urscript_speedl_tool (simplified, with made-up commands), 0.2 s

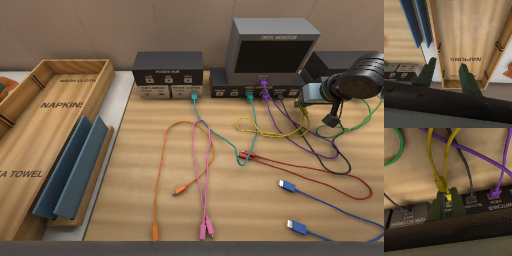R 366 390 395, 1 87 49, -100 1 1, 14. L -389 193 250, 7 96 26, -96 0 26, 45. Base. Head 0 53. Camera 429, 0 80 60, 100 0 0

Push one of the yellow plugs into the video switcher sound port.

right: speedl(in_tool([0.000, 0.000, 0.000, 0.00, 0.00, 0.00]), a=5)
right: rq_move(255)
left: speedl(in_tool([0.000, 0.000, 0.000, 0.00, 0.00, 0.00]), a=5)
left: rq_move(150)
set_base([0.000, 0.000, 0.00])
set_head([0.00, 0.00])
